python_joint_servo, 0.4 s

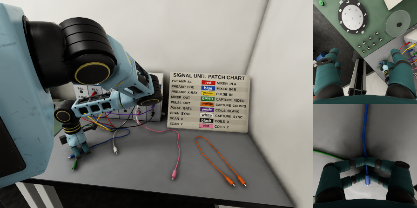R joints 35 49 -77 114 45 -79 -124, 330 -173 -9, 0 -3 -100, -98 -17 1, 0, tips 19 -4 108, 19 7 108, -19 16 106, -19 -6 107. L joints 125 16 -124 69 -50 84 -32, 547 107 361, 0 0 -100, 29 -96 0, 112, tips 19 66 131, 19 -66 131, -19 -66 131, -19 66 131. Torso joints 769. Base. Camera -256 -198 520, 76 -44 -48, -49 -87 3
right.servo_j([0.612, 0.854, -1.347, 1.992, 0.781, -1.384, -2.160])
right.gripper.move(0.000)
right.move_thumb(0.019, -0.004, 0.108)
right.move_index(0.019, 0.007, 0.108)
right.move_middle(-0.019, 0.016, 0.106)
right.move_ring(-0.019, -0.006, 0.107)
left.servo_j([2.181, 0.279, -2.167, 1.208, -0.879, 1.458, -0.565])
left.gripper.move(0.112)
left.move_thumb(0.019, 0.066, 0.131)
left.move_index(0.019, -0.066, 0.131)
left.move_middle(-0.019, -0.066, 0.131)
left.move_ring(-0.019, 0.066, 0.131)
torso.move(0.769)
base.move(0.000, 0.000, 0.000)

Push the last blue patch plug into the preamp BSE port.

right.servo_j([0.637, 0.884, -1.324, 2.065, 0.814, -1.437, -2.144])
right.move_thumb(0.019, 0.005, 0.099)
right.move_index(0.019, -0.010, 0.093)
right.move_middle(-0.019, 0.000, 0.096)
right.move_ring(-0.019, 0.009, 0.094)
left.servo_j([2.184, 0.280, -2.167, 1.214, -0.879, 1.457, -0.562])
